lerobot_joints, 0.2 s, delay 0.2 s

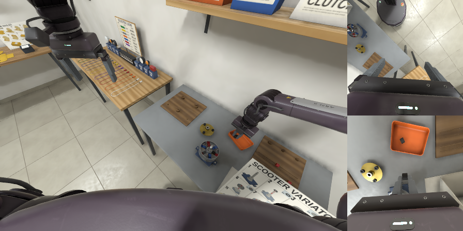R joints 95 59 -118 95 -66 0 -6, 464 -342 155, -1 0 -100, -76 -65 0, 14. L joints -18 146 35 99 -83 52 130, 450 279 530, 0 0 -100, 0 100 0, 110. Torso joints 904. Base. Camera 131 3 757, 61 3 -80, 6 -100 0
{"right_j1.pos": 94.6, "right_j2.pos": 59.5, "right_j3.pos": -118.4, "right_j4.pos": 95.4, "right_j5.pos": -65.6, "right_j6.pos": 0.1, "right_j7.pos": -5.5, "right_grip.pos": 13, "left_j1.pos": -17.7, "left_j2.pos": 145.8, "left_j3.pos": 34.8, "left_j4.pos": 99.4, "left_j5.pos": -82.9, "left_j6.pos": 51.8, "left_j7.pos": 129.6, "left_grip.pos": 100, "t1.pos": 903.8, "forward.pos": 0.0, "left.pos": 0.0, "turn_left.pos": 0.0}

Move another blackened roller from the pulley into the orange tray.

{"right_j1.pos": 87.3, "right_j2.pos": 54.8, "right_j3.pos": -121.3, "right_j4.pos": 74.7, "right_j5.pos": -57.2, "right_j6.pos": 6.5, "right_j7.pos": -24.7, "right_grip.pos": 10, "left_j1.pos": -17.7, "left_j2.pos": 145.8, "left_j3.pos": 34.8, "left_j4.pos": 99.4, "left_j5.pos": -82.9, "left_j6.pos": 51.8, "left_j7.pos": 129.6, "left_grip.pos": 100, "t1.pos": 903.8, "forward.pos": 0.0, "left.pos": 0.0, "turn_left.pos": 0.0}
